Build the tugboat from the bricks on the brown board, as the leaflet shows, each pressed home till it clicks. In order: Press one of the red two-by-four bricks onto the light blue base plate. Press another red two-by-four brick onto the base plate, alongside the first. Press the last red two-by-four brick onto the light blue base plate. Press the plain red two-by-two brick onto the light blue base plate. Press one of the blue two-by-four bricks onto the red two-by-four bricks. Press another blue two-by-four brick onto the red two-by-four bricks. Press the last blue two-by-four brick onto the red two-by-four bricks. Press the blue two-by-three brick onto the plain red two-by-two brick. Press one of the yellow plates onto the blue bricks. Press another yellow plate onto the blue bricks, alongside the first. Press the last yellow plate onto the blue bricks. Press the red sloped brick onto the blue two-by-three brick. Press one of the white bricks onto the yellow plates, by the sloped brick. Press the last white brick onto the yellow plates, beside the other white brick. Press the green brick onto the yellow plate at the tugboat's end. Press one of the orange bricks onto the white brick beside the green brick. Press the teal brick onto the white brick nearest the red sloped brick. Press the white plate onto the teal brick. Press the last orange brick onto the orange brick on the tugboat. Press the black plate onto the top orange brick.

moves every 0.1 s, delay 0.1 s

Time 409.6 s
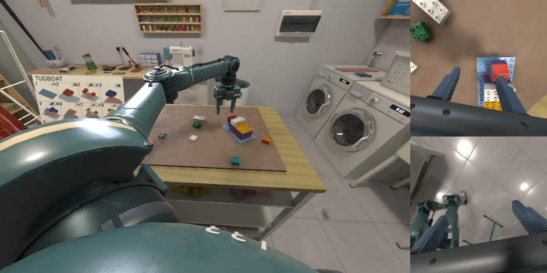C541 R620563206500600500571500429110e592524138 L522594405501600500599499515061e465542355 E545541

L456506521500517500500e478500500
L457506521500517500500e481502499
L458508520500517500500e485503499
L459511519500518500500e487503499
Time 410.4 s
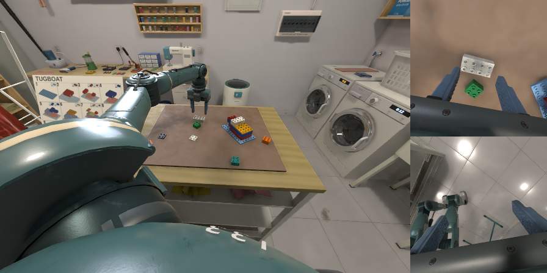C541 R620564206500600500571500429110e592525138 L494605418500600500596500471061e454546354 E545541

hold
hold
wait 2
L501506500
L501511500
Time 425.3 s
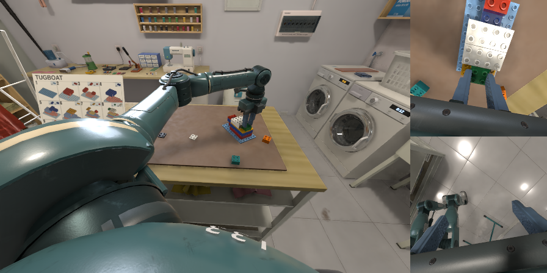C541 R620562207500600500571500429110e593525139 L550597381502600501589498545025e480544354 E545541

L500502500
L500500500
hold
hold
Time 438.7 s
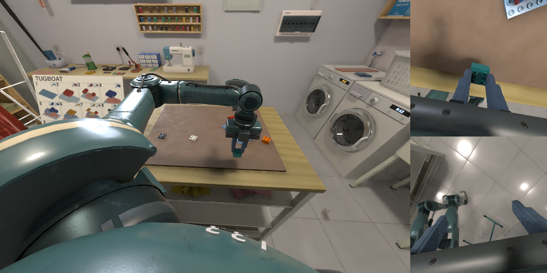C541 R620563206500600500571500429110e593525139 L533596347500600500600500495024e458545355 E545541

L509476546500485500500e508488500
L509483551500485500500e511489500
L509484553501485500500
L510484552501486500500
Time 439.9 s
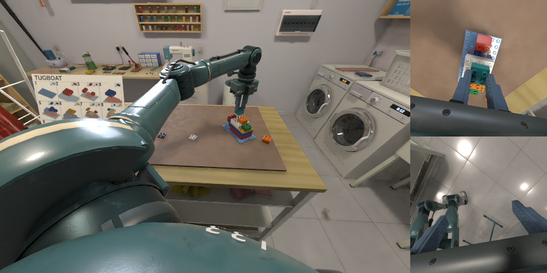C541 R620563206500600500571500429110e593525139 L543584395500600500590500545024e481539352 E545541

hold
L500501500
L500505500500500499500
L500510499
L500512499
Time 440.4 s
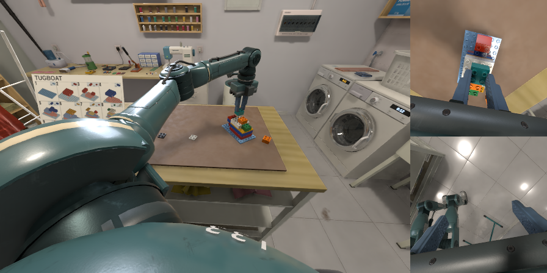C541 R620563206500600500571500429110e593525139 L542587395501600500589499545024e480540353 E545541

L501511499
L501509499
L501506499e499499500
L500505499
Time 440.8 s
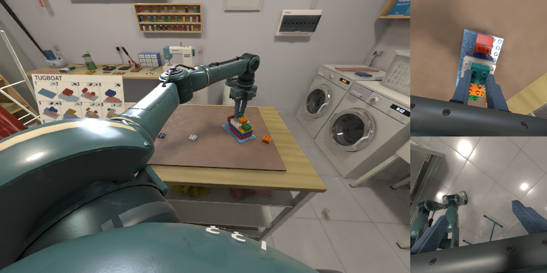C541 R620563206500600500571500429110e593525139 L543591394501600500589499545024e480542353 E545541

L500504500
L500504500
hold
hold
L500506500
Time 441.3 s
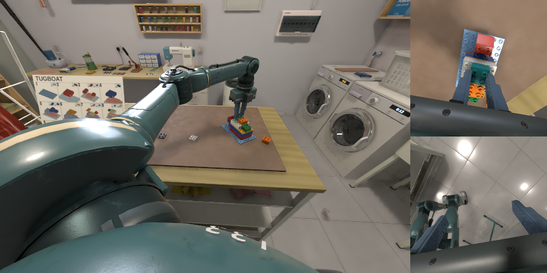C541 R620563207500600500571500429110e593525139 L543592394501600500589499545024e480542353 E545541

L500511500
L500515500
L500516500499500500500
L500517500
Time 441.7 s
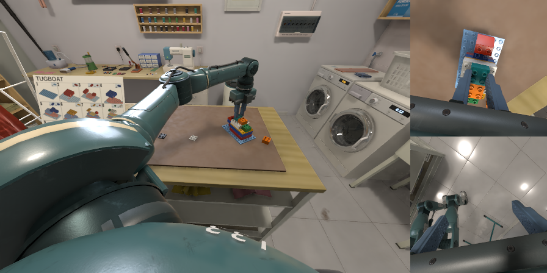C541 R620564207500600500571500429110e593525139 L543593395502600500589498545025e480543353 E545541

L500515500
L500509500
L500502500
L500501500
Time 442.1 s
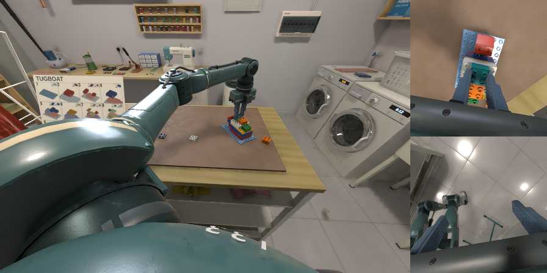C541 R620563207500600500571500429110e593525139 L543593395501600500589499545025e480543353 E545541

hold
hold
L500500500500500500510
L500500500500500500508
hold
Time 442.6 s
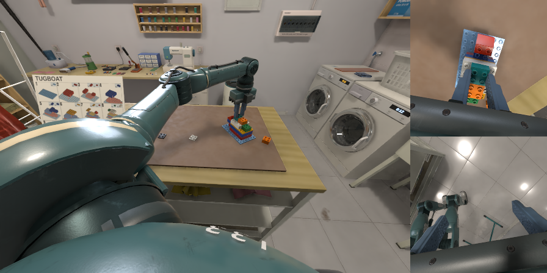C541 R620563206500600500571500429110e593525138 L543593394501600500589499545034e479543353 E545541

hold
L498494499499499500500
L495484498500497500500
L483483495500493500500
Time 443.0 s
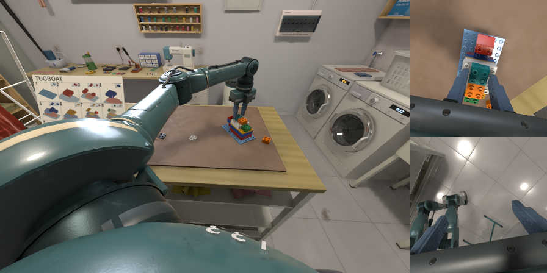C541 R620563206500600500571500429110e593525138 L542591394501600500589499546032e478542353 E545541

L466494491500488500500
L454504488500486500497e446503504
L451510486500486501500e444502499
L451511485499485501500
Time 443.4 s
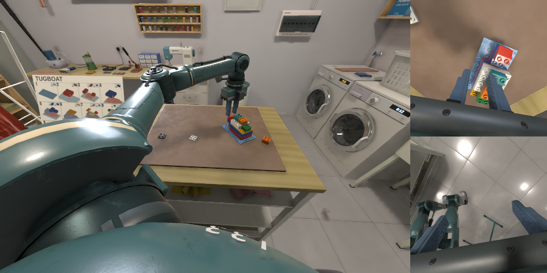C541 R620563206500600500571500429110e593525138 L527590390501600501580499560029e458542354 E545541

L451511485499485500500
L450511486499485500500
L451511486500486501500
L452512487500486501500
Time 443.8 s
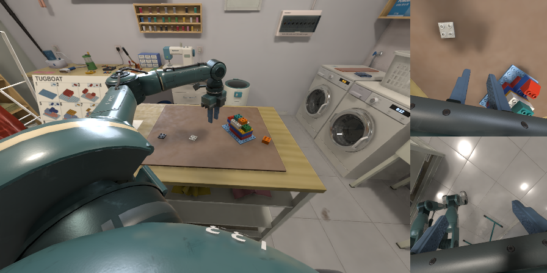C541 R620563206500600500571500429110e593525138 L506594385501600500564499577029e436544350 E545541

L454514487499486500500
L463518489499487500500
L478523494500490501500
L491520498500494501500
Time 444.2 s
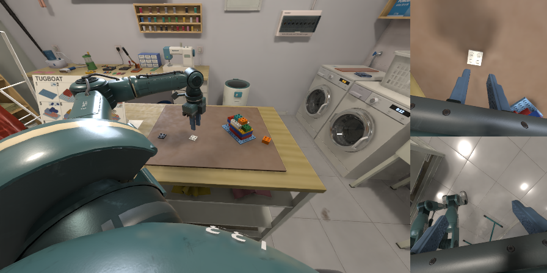C541 R620563206500600500571500429110e593525139 L489601380501600500548500588029e422545343 E545541

L498510499
hold
L500500500
hold
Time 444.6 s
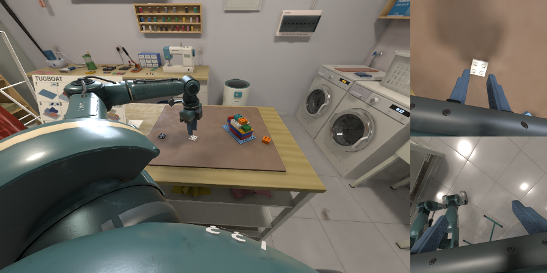C541 R620564206500600500571500429110e593525139 L487605380500600500545500589029e421545343 E545541

L501505500
L501513500
L500518500500501500500
L500517500
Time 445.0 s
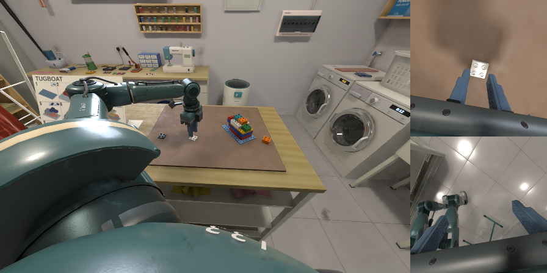C541 R620564206500600500571500429110e593525138 L487610380500600500545500589029e422546343 E545541

L500513500
L500508500
L500504500
hold
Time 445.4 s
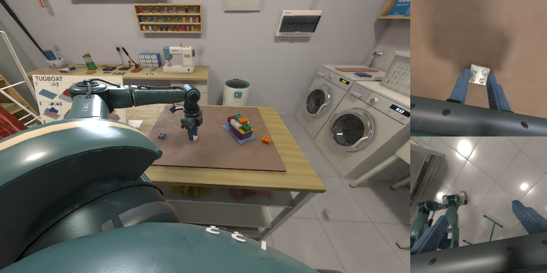C541 R620564206500600500571500429110e593525138 L487614380500600500546500589029e422547343 E545541

hold
L500500500500500500470
hold
hold
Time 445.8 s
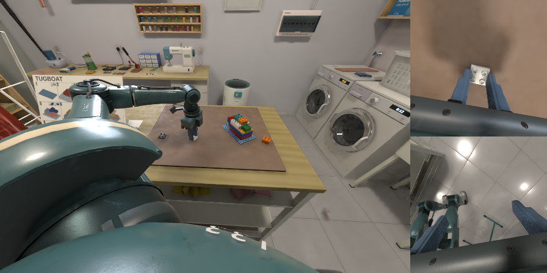C541 R620564206500600500571500429110e593525138 L487614380500600500546500589025e422547343 E545541

hold
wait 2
L506490502500502500500
L514480504500505500500
L528476508500509500500e522496513
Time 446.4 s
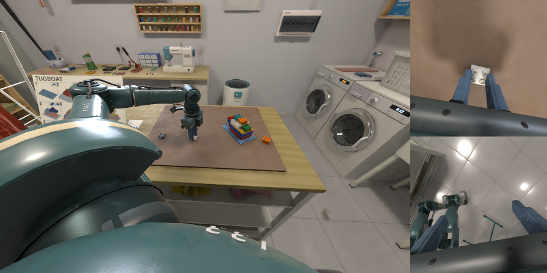C541 R620563206500600500571500429110e593525138 L489611380500600500548500588024e424547344 E545541

L540476511500512500500e535496518
L546476513500514500500e542495519
L546476513500515500500
L546475514500515500500
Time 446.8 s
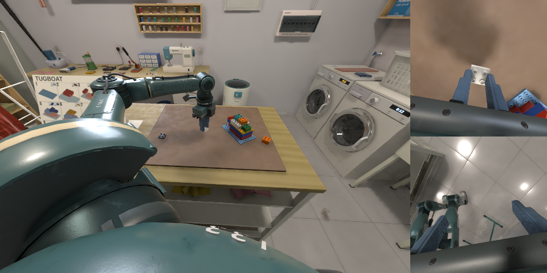C541 R620564206500600500571500429110e593525138 L506601384500600500563500578024e441544351 E545541

L546476513500514500500
L546476513501514500500
L546476513501515499500
L546477513500515499500
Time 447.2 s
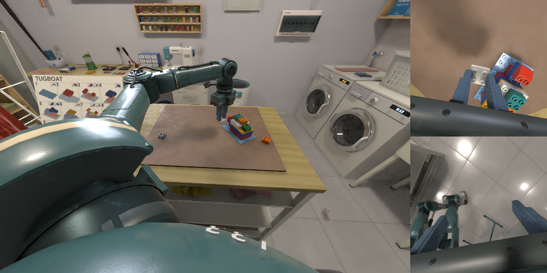C541 R620564206500600500571500429110e593525138 L526590390500600500578500562024e462541355 E545541

L544481513500514500500
L533497510501511500500
L519512506501507500500
L507513503501504500500
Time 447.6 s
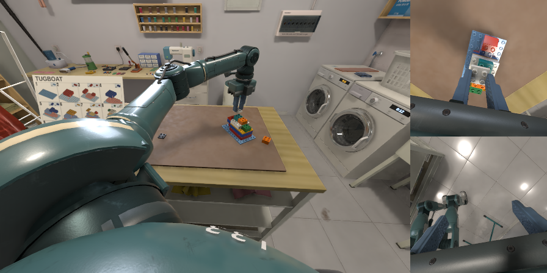C541 R620564207500600500571500429110e592525139 L542586394500600500589501547024e480540353 E545541

hold
L500501500500500499500
hold
L499501500
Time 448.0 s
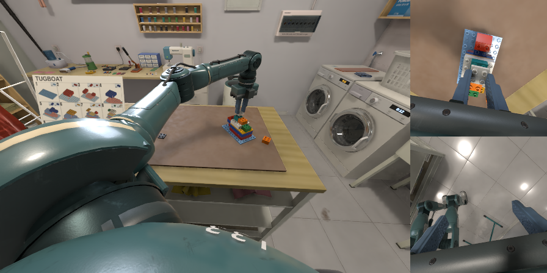C541 R620564206500600500571500429110e593525139 L543588394500600500590500544024e481541353 E545541

L499504500
L499506500500500499500
L499507500
L500506500
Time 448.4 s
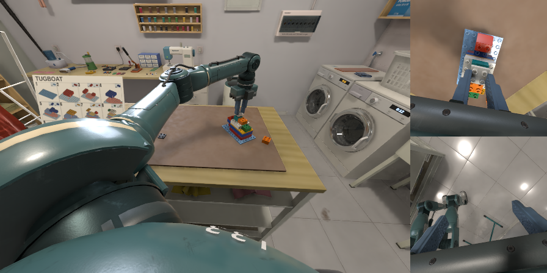C541 R620564206500600500571500429110e593525138 L543590394501600500589499545024e479542353 E545541

L500504500
hold
hold
L500507500
L500512500e500502501
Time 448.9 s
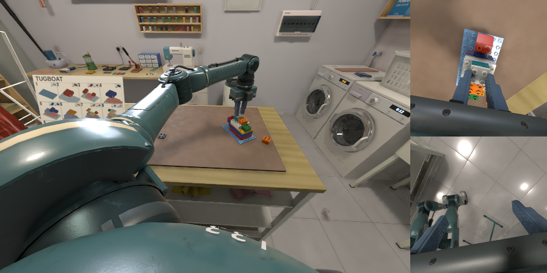C541 R620564207500600500571500429110e593525139 L543591394501600500589499545024e479542353 E545541

L500515500e500504501
L500517500e500505501
hold
L499516500
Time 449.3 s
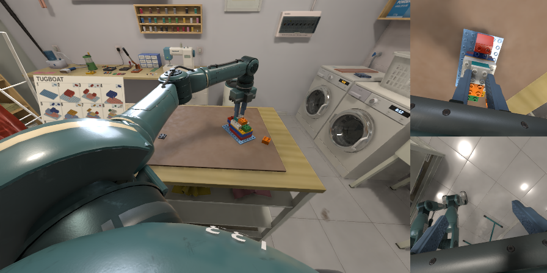C541 R620564207500600500571500429110e593525139 L543592395502600501589498545025e480542354 E545541

L500509500
L500503500
L500501500
hold
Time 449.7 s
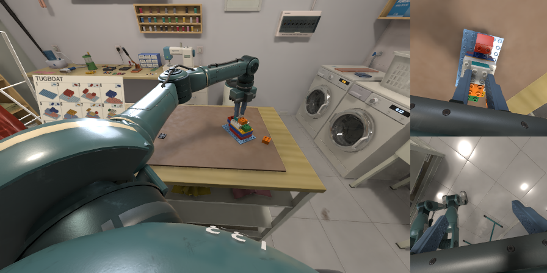C541 R620563207500600500571500429110e593525139 L543591394501600501589498545024e479542353 E545541

hold
L500501500499500500510
L500501500499500500508
hold
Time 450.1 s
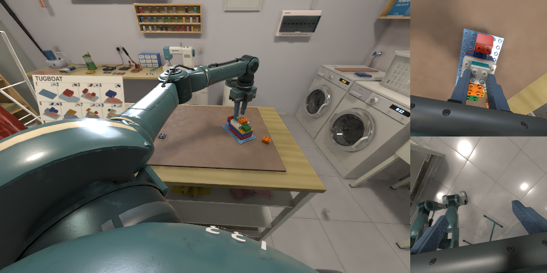C541 R620563206500600500571500429110e593525139 L543591394501600500589499545033e479542353 E545541

hold
L501494499500499500500
L504484498500497500500
L513483492501494500500
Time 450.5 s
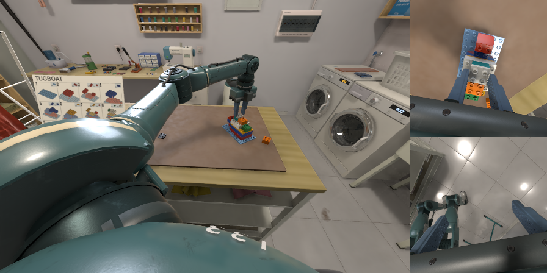C541 R620563206500600500571500429110e593525138 L543589394501600499589499546032e480541353 E545541

L527493482501490501500
L537504476500488501497
L540510474500487500500
L539512474500487500500
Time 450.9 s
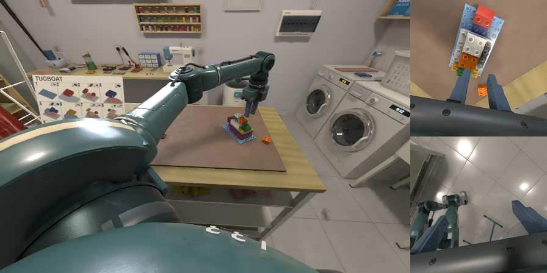C541 R620563206500600500571500429110e593525138 L557589385500600500580500561029e490541350 E545541

L539512475500487500500e531502485
L536516477500487500500
L531525480501488500500
L521530486500489500500
